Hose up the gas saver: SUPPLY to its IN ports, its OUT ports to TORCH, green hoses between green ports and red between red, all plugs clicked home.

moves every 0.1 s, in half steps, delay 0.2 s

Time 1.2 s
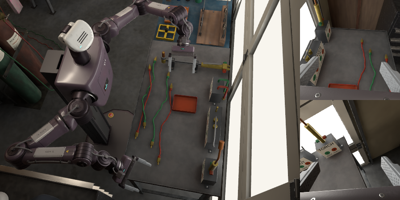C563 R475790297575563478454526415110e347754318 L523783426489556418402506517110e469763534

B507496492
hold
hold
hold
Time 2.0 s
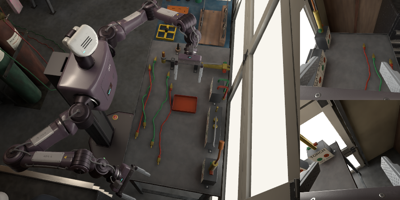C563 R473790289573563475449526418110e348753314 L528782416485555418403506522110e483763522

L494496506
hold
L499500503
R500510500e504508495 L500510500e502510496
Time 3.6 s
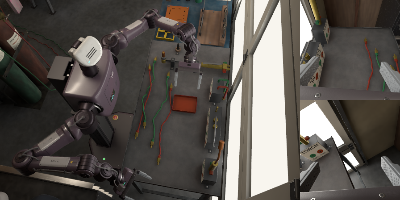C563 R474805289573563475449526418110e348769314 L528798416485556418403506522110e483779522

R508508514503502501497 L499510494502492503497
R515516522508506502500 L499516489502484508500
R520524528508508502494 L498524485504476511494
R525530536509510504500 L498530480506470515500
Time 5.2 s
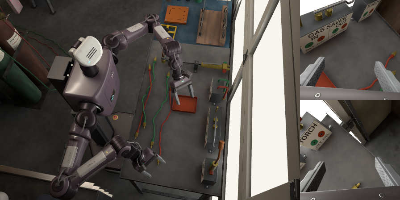C563 R488827317556579474427533440089e392773288 L528821408525572435420477444089e483787521

R498506513502502503500 L496506505501492502500
R501508518504502502500 L498508504503490501500
R503506517504502502500e529494498 L499508503504490502500e506502494
R500506512499502503500e527482499 L498508504502492503500e505500497
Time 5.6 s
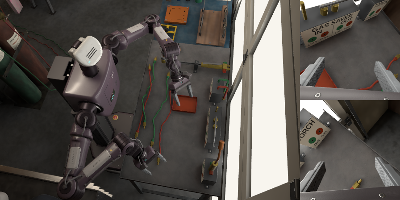C563 R489829320554580474425532443089e399775287 L528823409529573438426477437089e484788520

R500504512499504503497e532474500 L497510506502490503497e503500501
R496508518500506504500e541460504 L496512509505484504500
R497510520501508506500e551450505 L496512509505480504500
R497514520501510506500e555452508 L497516511506478506495
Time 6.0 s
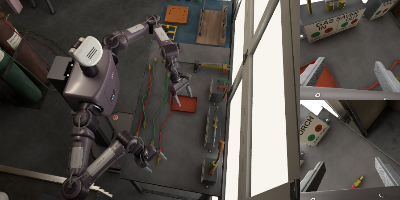C563 R489831323552581474423531445089e404773287 L528825409532575443432476431089e484788519

R498518524502510508500e562456513 L496522514507472508500
R497522531503510510494e573460519 L494526517508466507500
R495520532501512511500e578460525 L494528522510464506500e518484476
R493520532501512511497e576462528 L492526523508464507495e524464477
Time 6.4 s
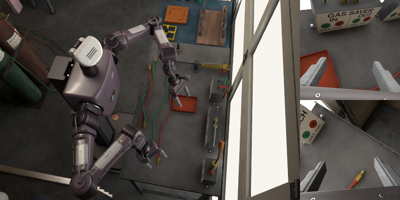C563 R489834328545585471417528451080e416763288 L527830412538580453448477418082e487788516

R493520529500512509500e569464532 L491524526508464507500e522456474
R493520529500512509500e565464537 L491524528510464506497e522456469
R492520527500512509500e560462542 L491522528510464506500e523456464
R490518524500514509495e555464545 L489522529508462507497e521456463
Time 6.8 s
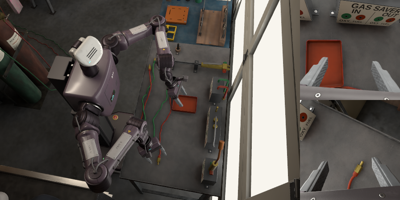C563 R488839334536588468411521459077e432755294 L526836417544585471474481405074e491781511

R491518521499514510500e553474541 L487522530507462505500e517454461
R490518519499512510497e549482541 L488522532509464504500e512454456
R490518519498512508500e545488539 L488520532509464504500e513454454
R491516517498514508497e543492540 L486520533509462504495e511450450
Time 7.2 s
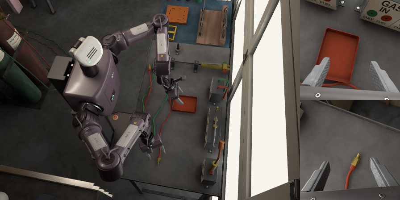C563 R487844339526590464406514468069e444747304 L524841423547588490502487401071e495771503

R492516514496514509500e540492539 L485518534508462502500e508448449
R491516512495514507497e537494541 L485518534508462502497e504454450
R490516510495514507500e533496539 L485518534508462502500e504462450
R493516508494512506500e531498538 L485516534509462500497e505468451
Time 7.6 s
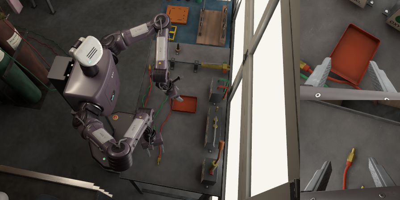C563 R486848343516590460403507478063e454744313 L521846431545589509530494405063e497760493

R495516507494512506500e531500538 L485516534509462500500e500474452
R494516506494514506495e528502537 L483516535507462501497e499478454
R496514505493514504500e525502536 L482516533506464499500e498478455
R498514504493514504497e525502536 L484516532508464498497e496478452
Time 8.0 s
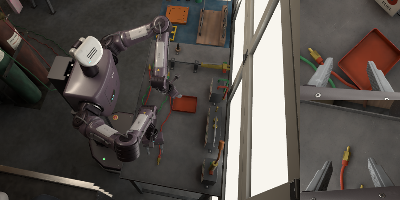C563 R484852344507589455401502488058e461744322 L518850438539588527556500417057e497752482

R499514503493514504500e523504537 L483516530508462498500e495482450
R502514499492514502496e523506537 L483516530505462497497e492482454
R503514498492514502500e521508537 L483516530507464496500e493486456
R506512499491514500497e521508537 L483516530507464496497e492490454
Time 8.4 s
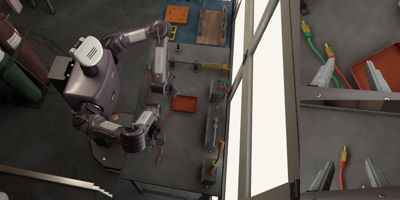C563 R484855345499586450400498499051e466744330 L515854445531585542578503437051e496747472

R506512499491514500500e521510537 L483518528506462494500e492492457
R509512500491514500500e519512538 L485516527504464495497e497504470
R511512499492514498500e516510537 L485514522504466495500e506516485
R511510499494510497497e513510532 L486514520504470495500
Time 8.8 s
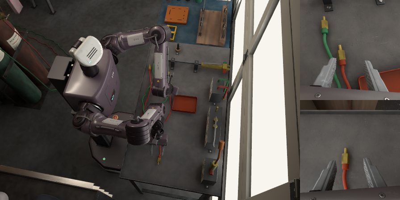C563 R486859344492583444401498510048e470746338 L512858451520582554592502462045e494745462

R506506499495506498500e510510522 L492512514502480496500
R503504501497504499500 L493506508501488497500
R502500499 L496500505502494499500
hold
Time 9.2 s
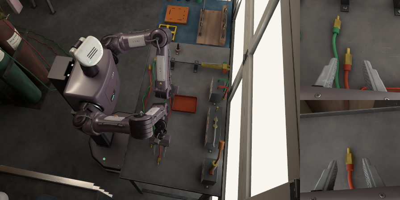C563 R488861344489580441402500517045e473747344 L510861455512580559598500480045e496748461

L497500499
hold
hold
hold
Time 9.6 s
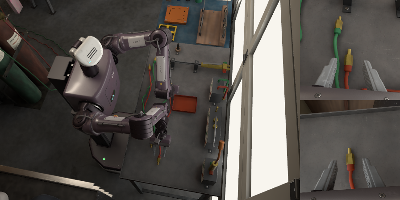C563 R489861343489580441402500518045e473748345 L509861455511580559598500482045e496749461

L497498502
R496498500500502500500
hold
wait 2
R498510505500500500484 L495508496500500500476
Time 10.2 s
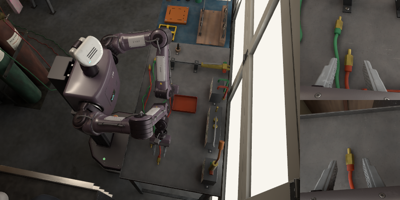C563 R488861344489580441402500519045e473748344 L509861455511580559598500482045e496749461

R499522507 L496520493
R500534504 L497534495
R499542503 L498542497
R497536502 L496536498
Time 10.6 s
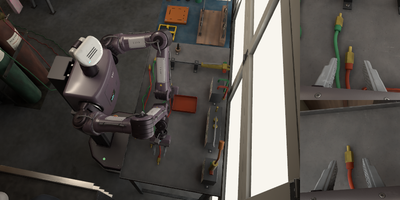C563 R489864344489580441402500519042e474750345 L509864454511580559598500482045e496750459

R498524501 L497524499499500498500
R498512501499500498500 L497512502
hold
L498500501
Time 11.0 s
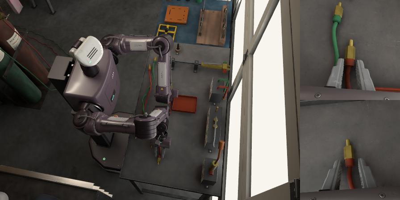C563 R489872344489580441402500519029e477756347 L509871454511580559598500482021e498757457

R498498501500500500471 L498500501500500500479
hold
hold
hold
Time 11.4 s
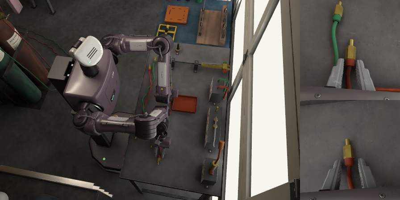C563 R489872345489580441402500519028e477757347 L509872454511580559598500482021e498757457

hold
hold
hold
hold
R497486499 L498486501
